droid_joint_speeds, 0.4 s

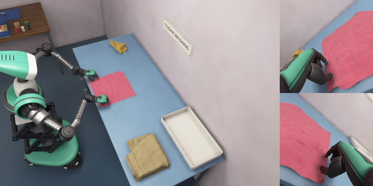R joints 60 49 -67 111 17 -65 67, 581 -149 824, 26 0 -97, 97 1 26, 17, tips 15 24 124, 15 69 125, 6 44 74, -10 40 66, -22 40 59. L joints 88 52 -100 112 21 -59 85, 581 156 823, 26 0 -97, -97 -1 -26, 17, tips 15 -24 124, 15 -70 125, 6 -43 74, -10 -40 66, -21 -39 60. Torso joints 207. Base. Camera 359 -1272 2320, 28 57 -77, 91 -42 2

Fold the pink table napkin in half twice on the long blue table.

[-0.01, 0.00, 0.00, -0.01, -0.01, 0.01, 0.00, 0.82, 0.000, 0.000, 0.000, 0.000, 0.000, 0.000, 0.000, 0.000, 0.000, 0.000, 0.000, 0.000, 0.000, 0.000, 0.000, -0.01, -0.01, 0.00, -0.01, -0.01, 0.01, 0.01, 0.82, 0.000, 0.000, 0.000, 0.000, 0.000, 0.000, 0.000, 0.000, 0.000, 0.000, 0.000, 0.000, 0.000, 0.000, 0.000, 0.000, 0.000, 0.000, 0.000]
